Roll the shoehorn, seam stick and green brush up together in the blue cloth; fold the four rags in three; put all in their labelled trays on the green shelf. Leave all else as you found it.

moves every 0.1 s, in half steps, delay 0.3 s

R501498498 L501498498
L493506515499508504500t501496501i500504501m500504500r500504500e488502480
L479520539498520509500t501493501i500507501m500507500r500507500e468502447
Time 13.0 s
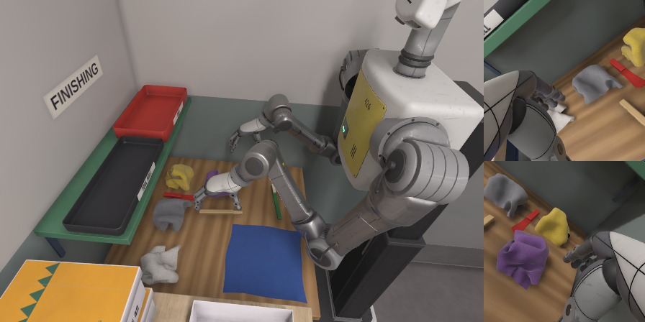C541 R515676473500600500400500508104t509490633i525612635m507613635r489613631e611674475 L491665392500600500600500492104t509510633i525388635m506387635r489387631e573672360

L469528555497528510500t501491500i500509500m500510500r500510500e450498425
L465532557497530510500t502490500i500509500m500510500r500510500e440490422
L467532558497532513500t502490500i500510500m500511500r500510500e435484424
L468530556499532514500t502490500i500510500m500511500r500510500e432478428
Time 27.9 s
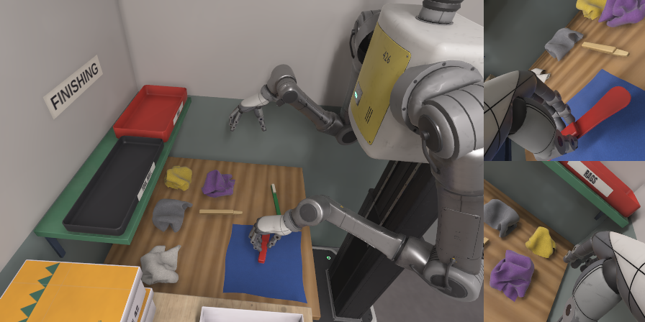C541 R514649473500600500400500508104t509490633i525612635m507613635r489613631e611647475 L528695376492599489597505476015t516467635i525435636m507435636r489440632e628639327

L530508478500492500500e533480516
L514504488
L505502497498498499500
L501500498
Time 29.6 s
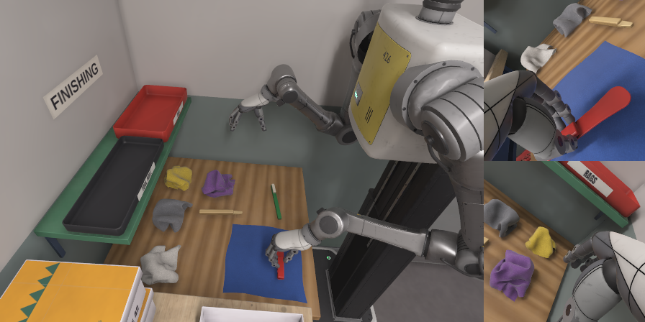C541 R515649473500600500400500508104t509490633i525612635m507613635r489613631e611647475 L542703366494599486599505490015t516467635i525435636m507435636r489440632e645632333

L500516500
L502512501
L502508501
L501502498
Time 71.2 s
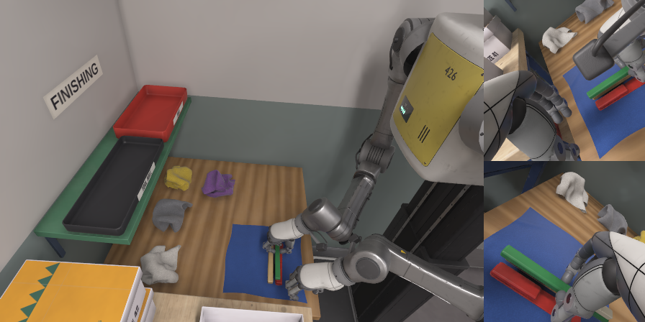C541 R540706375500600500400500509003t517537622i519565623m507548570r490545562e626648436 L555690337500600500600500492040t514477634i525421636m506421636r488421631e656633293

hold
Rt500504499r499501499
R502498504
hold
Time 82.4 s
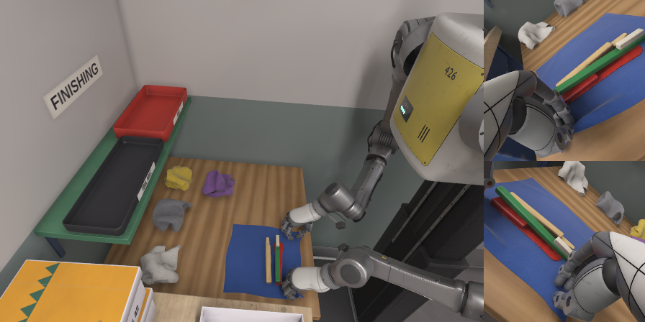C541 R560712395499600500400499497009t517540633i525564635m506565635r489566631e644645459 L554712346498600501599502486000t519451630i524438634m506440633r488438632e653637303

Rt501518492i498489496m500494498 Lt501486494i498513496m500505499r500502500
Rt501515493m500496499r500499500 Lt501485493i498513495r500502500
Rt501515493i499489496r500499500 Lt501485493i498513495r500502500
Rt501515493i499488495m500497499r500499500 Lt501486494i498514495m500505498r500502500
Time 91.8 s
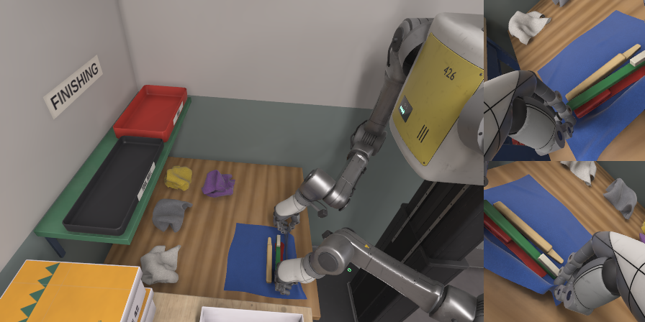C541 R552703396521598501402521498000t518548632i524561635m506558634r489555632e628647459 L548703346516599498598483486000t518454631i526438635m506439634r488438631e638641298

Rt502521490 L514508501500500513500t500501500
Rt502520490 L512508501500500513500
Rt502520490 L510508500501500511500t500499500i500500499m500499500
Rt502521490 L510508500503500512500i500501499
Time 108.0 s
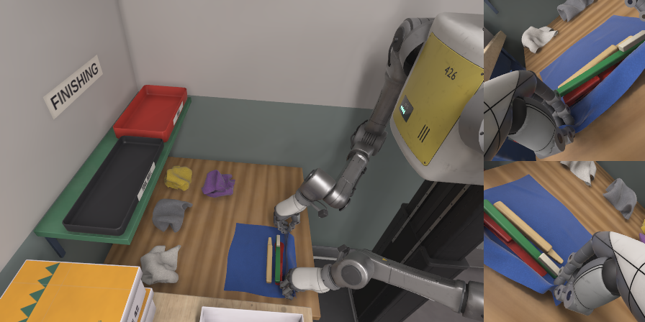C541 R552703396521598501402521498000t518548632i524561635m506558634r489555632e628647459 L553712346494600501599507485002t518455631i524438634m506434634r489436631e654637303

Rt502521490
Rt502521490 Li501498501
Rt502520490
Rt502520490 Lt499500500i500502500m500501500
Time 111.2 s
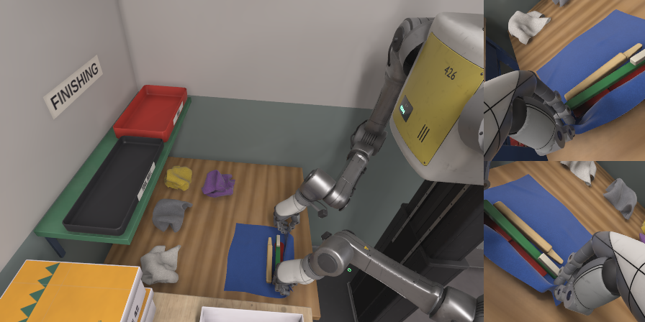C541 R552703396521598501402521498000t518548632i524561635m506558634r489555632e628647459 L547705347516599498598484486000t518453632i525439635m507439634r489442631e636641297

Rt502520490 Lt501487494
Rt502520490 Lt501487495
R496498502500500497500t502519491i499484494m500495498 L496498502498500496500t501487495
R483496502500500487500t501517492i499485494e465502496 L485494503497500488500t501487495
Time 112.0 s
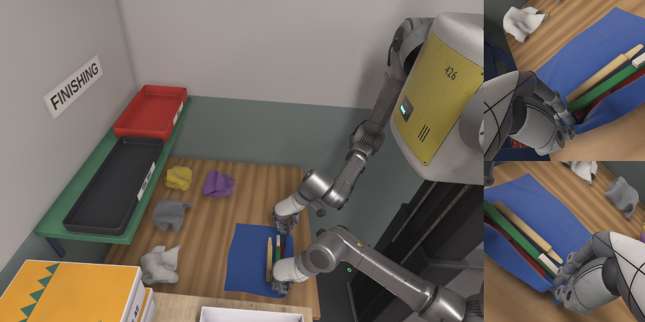C541 R551703396524597500403524498000t518548632i526561635m506558634r489555632e625647459 L545703347524597496596476485000t518453632i525439635m506440634r489442631e630642298

R473496502499500479500t501515493e425488507 L476496501496500479500t501487494
R475498503500500480500t501515494e431486507 L478498503496500479500t501486494
R475500503500500480500t501515494e436484500 L476498504498500480500t501486494
R475502503500500480500t501515494e441486497 L475500503496500482500t501486494
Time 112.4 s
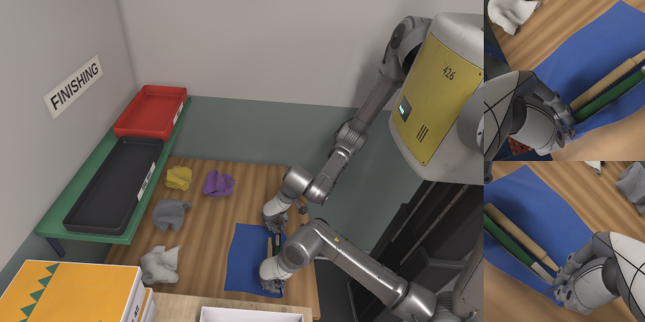C541 R544702396540592501408540498000t518548632i525561636m506558634r489555632e610646459 L539702347539592494591461486000t518453632i524439635m506440634r489442631e617644300

R476502504499500482500t501515494e444484497 L476502501496500482500t501486494
R478502503501500483500t501515494e444484497 L478504503496500482500t501486494
R479504504501500483500t501515494e445482495 L480504502496500482500t501486494
R480506502499500482500t501515494e447482493 L480504502496500482500t501486494
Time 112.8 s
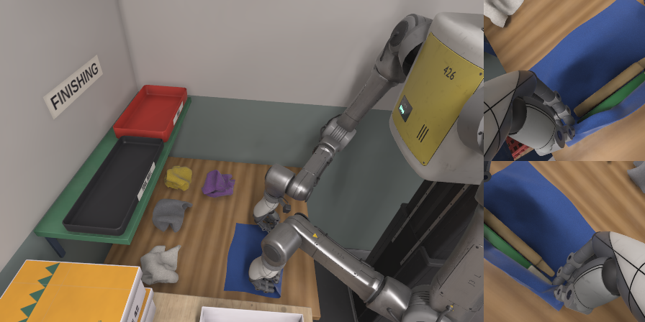C541 R539702397553585501415553498000t518548632i525561636m506558634r489554632e596643460 L534702348552585492584447487000t518453632i524439635m506440634r489442631e605645303

R485506503500500484500t501515494e457482494 L482504501497500485500t501486494
R493502502t501515494 L492502501499500492500t501486494
R499498502t501515493 Lt501486494
Rt501515493 Lt501486494
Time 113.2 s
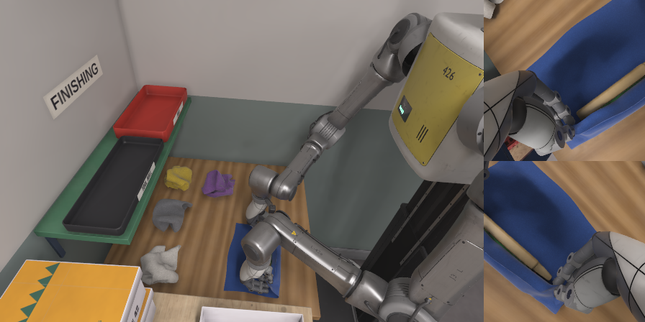C541 R535703397564577502423564498000t518548633i525561636m506558635r489554632e585639459 L530703348563577490576436489000t518453632i524439635m506441634r489442631e594644307

Rt501515494 Lt501486494
Rt501515494 L500498500t501486494
Rt501515494 Lt501486494
Rt501515493 L499498502t501486494
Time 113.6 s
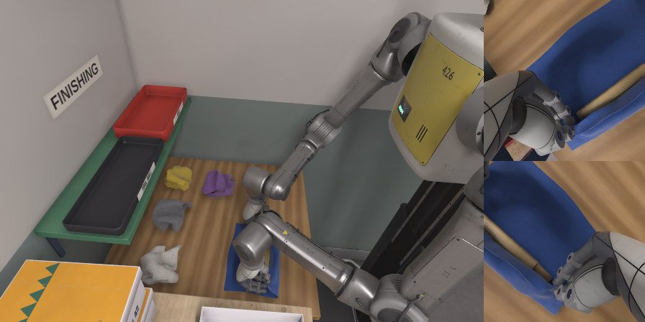C541 R534703397567575502425567498000t518549632i525561636m506558635r489554632e583638459 L529703348566574490573433489000t518453632i524439635m506441634r489442631e591644308

Rt501515493 Lt501486494
Rt501515494 L502498501t501486494
Rt501515494 Lt501486494
Rt501515494 Lt501486494
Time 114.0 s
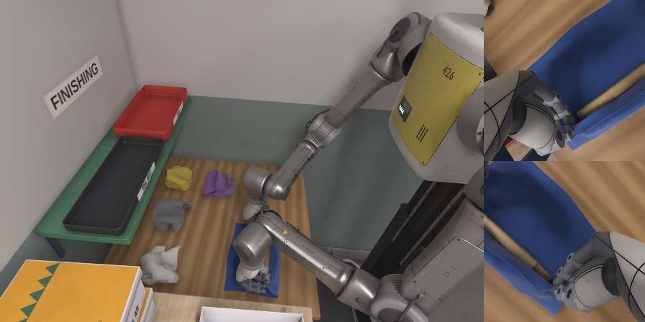C541 R533704398566575502425567498000t518549633i525561636m506558635r489554632e583638459 L529703348566574490573433489000t518453632i524439635m506441634r489442631e591644308

Rt501514494m500495498 L500498500t501487495i499510497
R492502501501500496500t501512494i498487495 L492502501500500497500t500489496i499509497
R480506502499500492500t501511495m500496498 L482506501499500494500t500490496r500501500
R475510503500500490500t500510496i498488496r500499500 L478508503499500492500t500490496
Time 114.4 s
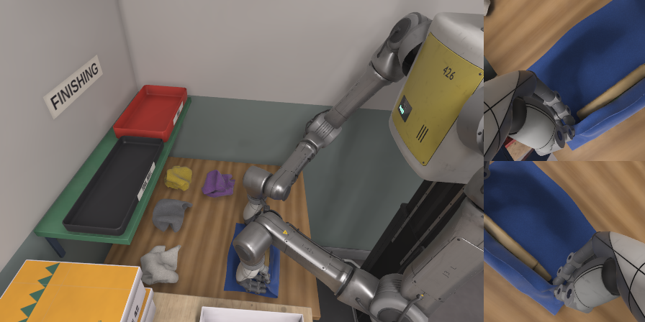C541 R534704397566575502425566498000t518549633i525561636m506558635r489554632e583638459 L529703348566574490573433489000t518453632i524439635m506441634r489442631e591644308

R478510503500500490500t500510496i497489496 L478510503497500490500t500491496i499508497
R482508501t500510496i497490496 L480510502498500493500t500491497m500501500
R486510502500502497500t500510496 L483508502500500497500t500491497
R488510503t500510497 L489510501501500498500t500492497
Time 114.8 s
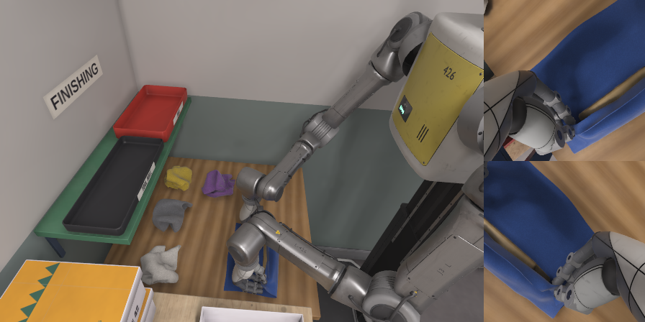C541 R530705398570571502429570498000t518548632i526561636m507558635r489554632e579637456 L526705348569572490571430489000t518453632i524439635m506441634r489443631e586643310

R490510503500500500500t500509497m499497499 L490512503t500492497
R494508501t500509497 L493508502498500499500t500492497m500502499
R497502500500500500500t500509496 Lt500492497
Rt500509496 Lt500492497
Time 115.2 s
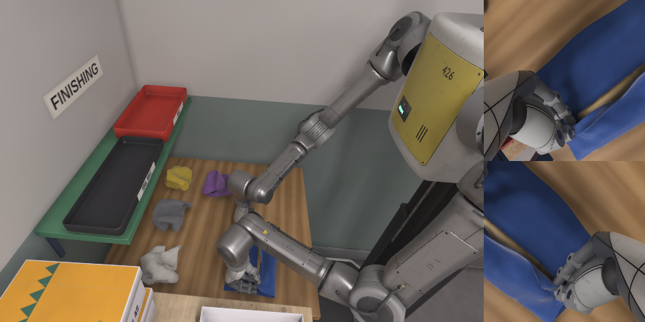C541 R527707398573569501432573499000t518548633i525561636m507558635r489553632e575635453 L522707348572569489568427489000t518453632i525439635m506440634r489443631e580641312

R502498501t500509496 Lt500492497
Rt500509497 Lt500492497
Rt500509497 L503498500t500492497
Rt500509497 Lt500492497
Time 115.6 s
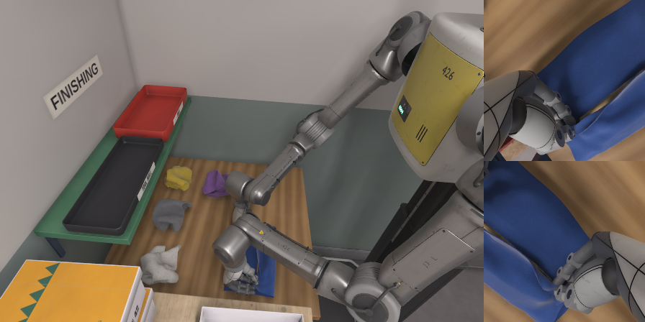C541 R525708398573568501432573499000t518548633i525561636m506558635r489553632e574634452 L520708349573568489567427490000t518453632i525439635m506440634r489443631e579641313

Rt500509497 L504498501t500492497
Rt500509497 Lt500492497
Rt500509497 Lt500492497
Rt500509496 Lt500492497
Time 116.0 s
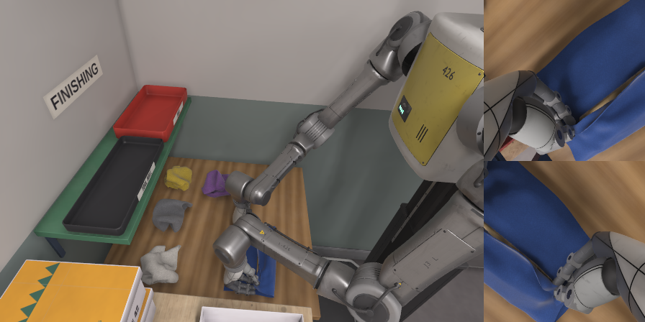C541 R526708398573568502432573499000t518548633i525561636m506558635r489553632e574635452 L521708349572568489567427490000t518453632i525439635m506440634r489443631e579641313

Rt500509496 Lt500492497
Rt500509496 Lt500492497
Rt500509497 Lt500492497
Rt500509497i498490497 Lt500492497
Rt500509497 Lt500492497
Rt500509496 Lt500492497
Rt501510496 Lt500492497
Rt501510496 Lt500492497
Rt501510496 Lt500492497
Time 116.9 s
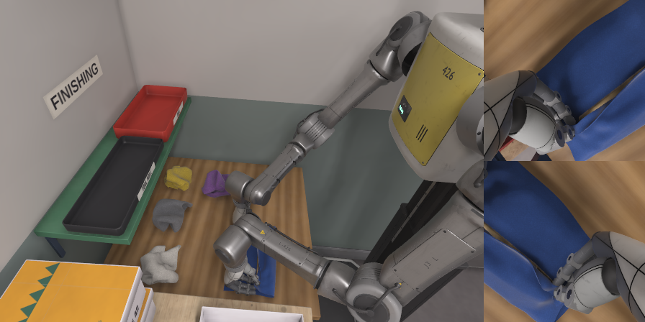C541 R526708398573568502432573499000t518547633i525560636m506558635r489553632e574635452 L521708349572568489567427490000t518453632i525439635m506440634r489443631e579641313

Rt501510496 Lt500492497
Rt501510496 Lt500492497
Rt501510496 Lt500492497
Rt501510496 Lt500492497
Rt501510496 Lt500492497
Rt501510496 Lt500492497
Rt501510496 Lt500492497
Rt501510496 Lt500492497
Rt501510496 Lt500492497
Rt501510496 Lt500492497
Rt501510496 Lt500492497
Rt501510496 Lt500492497
Rt501510496 Lt500492497
Rt501510496 Lt500492497
Rt501510496 Lt500492497
Rt501510496 Lt500492497
Rt501510496 Lt500492497
Rt501510496 Lt500492497
Rt501510496 Lt500492497
Rt501510496 Lt500492497
Rt501510496 Lt500492497
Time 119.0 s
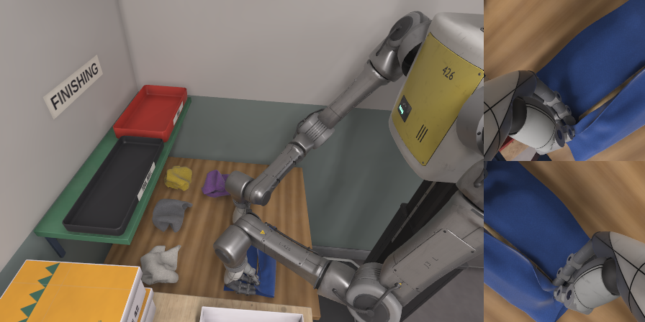C541 R526708398573568502432573499000t518547633i525560636m506557635r489553632e574635452 L521708349572568489567427490000t518453632i525439635m506440634r489443631e579641313

Rt501510496 Lt500492497
Rt501510496 Lt500492497
Rt501510496 Lt500492497
Rt501510496 Lt500492497
Rt501510496 Lt500492497
Rt501510496 Lt500492497
Rt501510496 Lt500492497
Rt501510496 Lt500492497
Rt501510496 Lt500492497
Rt501510496 Lt500492497
Rt501510496 Lt500492497
Rt501510496 Lt500492497
Rt501510496 Lt500492497
Rt501510496 Lt500492497
Rt501510496 Lt500492497
Rt501510496 Lt500492497
Rt501510496 Lt500492497
Rt501510496 Lt500492497
Rt501510496 Lt500492497
Rt501510496 Lt500492497
Rt501510496 Lt500492497
Rt501510497 Lt500492497
Rt500504498i499495497m501501499r500504500 Lt499497499i499504499m500499500r500497500
Rt498494500i499503499m501507500r500509500 Lt498507501i500497500m500494501r500492500
R502496501t498486501i500508499m500510500r500514500 Lt498514502i500493500m500492501r500490500
Rt497485502i500508500m500509501r500509499 Lt498514502i500492501m500493501r500491500
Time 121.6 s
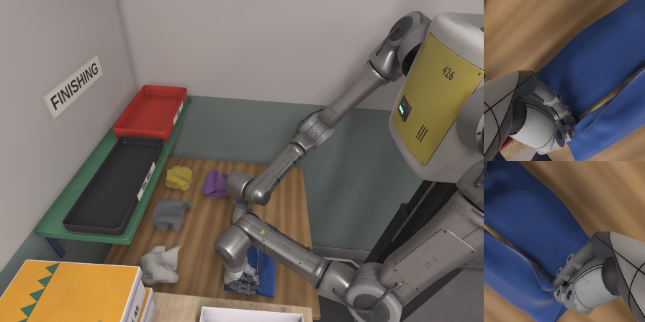C541 R526708398573568502432573499000t518547633i525560636m506557635r489553632e574635452 L521708349572568489567427490000t518453632i525439635m506440634r489443631e579641313

Rt498491501r500507500 Li500495501
Lt500503500
Lm500498500
hold
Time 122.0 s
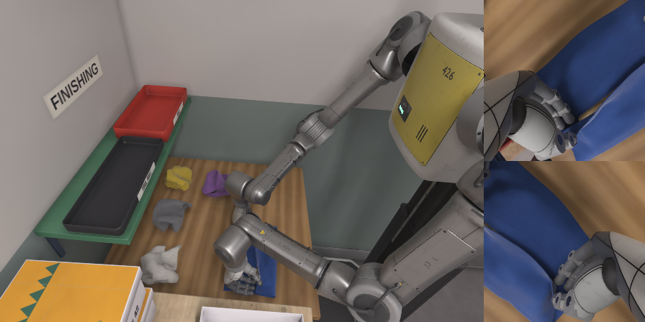C541 R525708398573568502432573499015t516535634i525567635m506567635r489566631e574634452 L521708349572568489567427490016t516465634i525433635m506433635r489433631e579641313

L500496500
R500496500
R500494500 L500494500m500498501
R499492502t500498500i500502500m500503500r500502500 L499494502t500502500i500498499m500498500r500498500
R494490501500500503500t499495500i500505500m500506500r500506500 L494490501500500503500t499505500i500495499m500495500r500495500
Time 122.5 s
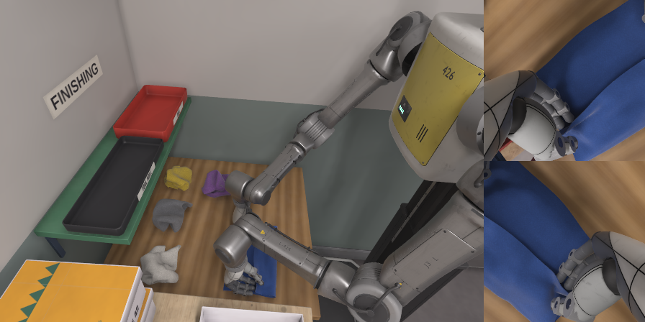C541 R525708398573568502432573499020t516532634i525569635m506568635r489569631e574634452 L521708349572568489567427490020t516467634i525431636m506432635r489431631e579641313

R489486501499500504500t499493500i500507500m500508500r500508500 L489488501501500506500t499507500i500492500m500493500r500492500
R480484502499500507500 L480484502502500507500t499506500r500494500
R475484503499500507500 L475484503502500507500
R475484503501500506500 L475484503501500506500
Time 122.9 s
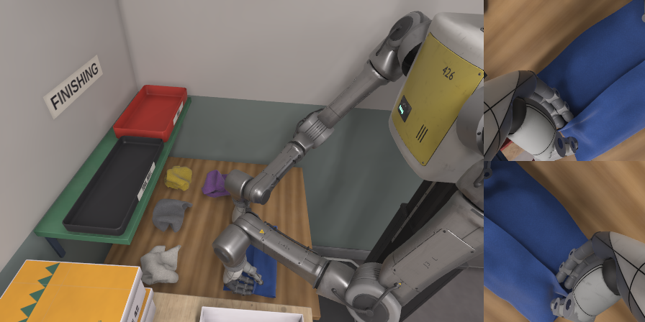C541 R525707398573569502431573499025t515530634i525571635m507571635r489571631e573634453 L520707349572568489568427490024t515469634i525429635m506429635r489429631e579641313

R478484503499500507500 L478484503501500508500
R480482502499500514500 L480482502502500514500
R485482503500500523500 L484482500503500522500
R490484503500500526500 L489484501503500525500
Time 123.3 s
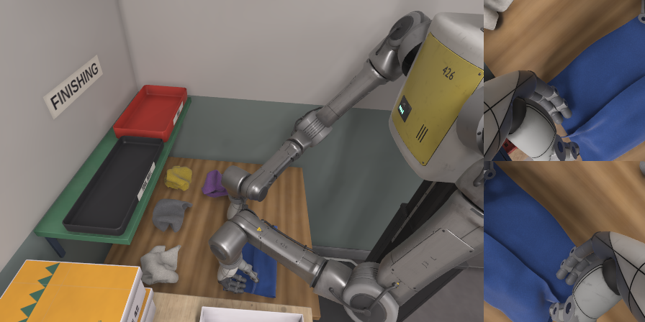C541 R519704399569572502428569499035t514525634i525576635m507577635r489577631e571633453 L515704349569572490571430489036t514475634i525423635m506423635r489423631e576640313

R490486503500500526500 L490486503505500527500
R489486501499500524500 L488486503505500527500
R488488503499500524500 L488488503503500525500
R490490503500500526500 L489488501504500524500
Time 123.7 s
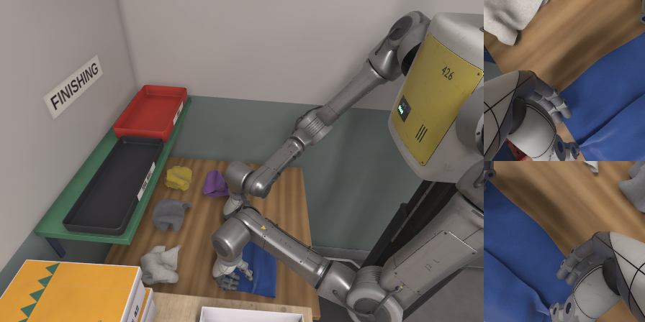C541 R515701399561580501420561498035t514525634i525576635m507577635r489577631e573634457 L511702349560579491579439488036t514475634i525423636m506423635r489423631e579640310

R492488501499500527500e515504520 L492488501506500525500
R493488499499500527500 L492486501505500527500
R492488501500500526500 L492488504503500525500
R493490499500500526500 L492490504503500525500
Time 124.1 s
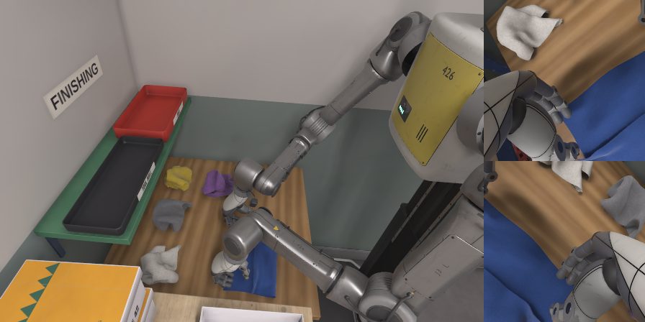C541 R512699399545589501411545498036t514525634i525576635m507577635r489577631e577635460 L507699350545589493588455487036t514475634i525423636m506423635r489423631e585642308

R493490502499500524500 L493492502505500527500
R496492502497500526500 L495490503505500527500
R496492502499500527500 L498490503505500527500
R497492500499500527500 L498492503505500527500e532504492
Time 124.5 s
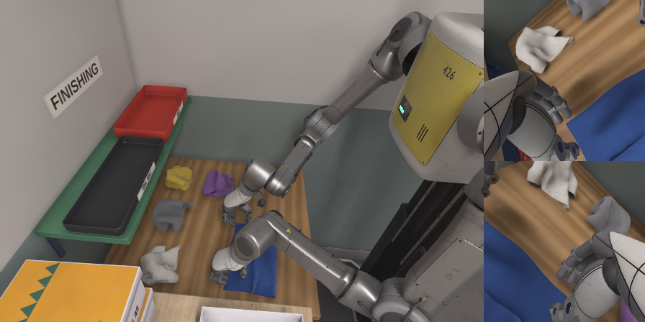C541 R509697399525597501403525498036t514525634i525576635m507577635r489577631e582637464 L504697351525597496596474485036t514475634i525423636m506423635r489423631e592643305

R497492500499500524500 L498494503504500524500e529504492
R500496500500500516500 L499496502502500514500
hold
hold
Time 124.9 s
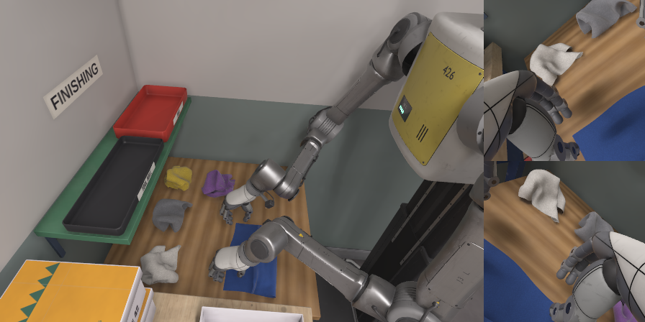C541 R506695399507600500400507498036t514525634i525576635m507577635r489577631e587639466 L502695351507600499599493485036t514475634i525423636m506423635r489423631e599644304

hold
R528500494500498500500t500498500i500502500m500501500r500501500 L526500503502502501500t500501500i500499500m500499500r500499500
R551500487500494500500t499495500i500505500m500504500r500505500 L552500505500504503500t499505500i500495500m500495500r500495500
R560500486500494500500t499492500i500508500m500508500r500508500e530508511 L565500505499506502500t499508500i500492500m500492500r500492500
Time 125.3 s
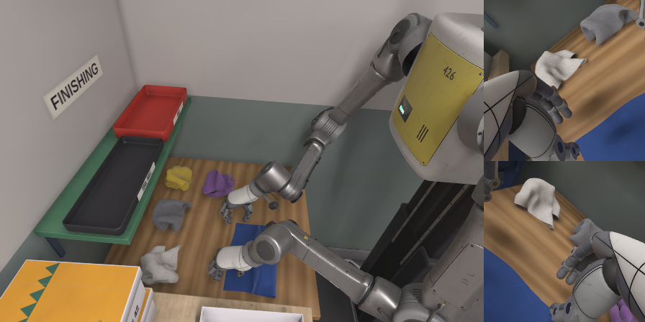C541 R506695399500600500400500498036t514525634i525576635m507577635r489577631e589639467 L501695351501600500599499485036t514475634i525423636m506423635r489423631e602645303

R557500486499494502500t498490500i500510500m500510500r500510500e525506510 L562500506500506500500t498510500i500490500m500490500r500490500
R551504487500494500500t498489500i500511500m500511500r500511500 L553504507500506500500t498511500i500490500m500490500r500490500
R546504488500494500500t498489500i500511500m500511500r500511500 L548506507500506500500t498511500i500489500m500489500r500489500
R544506486498494499500t498490500i500510500m500510500r500510500 L545506508500506500500t498510500i500490500m500490500r500490500
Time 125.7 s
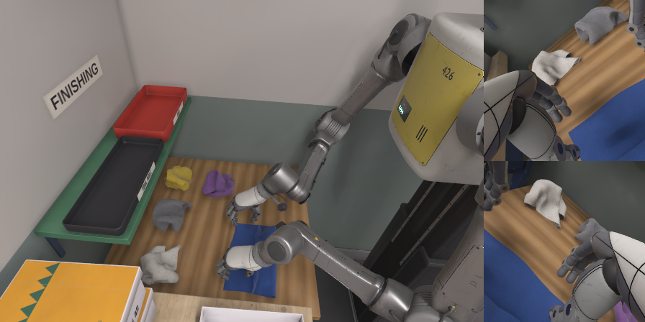C541 R512695398500600500400500495042t514522634i525580635m507580635r489581631e594641468 L507695352500600500599500483042t514478634i525420636m506420635r489419631e609645302

R541506487500494500500 L545504505501506498500m500493500r500493500
R538506487500494500500 L542504505501506498500
R534506489500494500500 L536506506500506500500
R529508490500494500500 L531508506500506500500
